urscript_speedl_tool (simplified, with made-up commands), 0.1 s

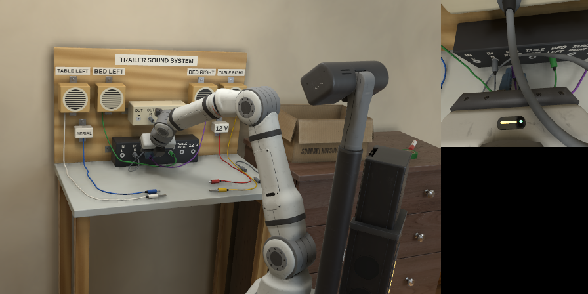R -188 631 1798, -29 71 64, 91 0 41, 12. Base. Camera 686, 3 31 95, 100 -9 0

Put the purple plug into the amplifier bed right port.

speedl(in_tool([0.031, 0.003, 0.029, 0.00, 0.00, 0.00]), a=5)
rq_move(255)
set_base([0.000, 0.000, 0.00])
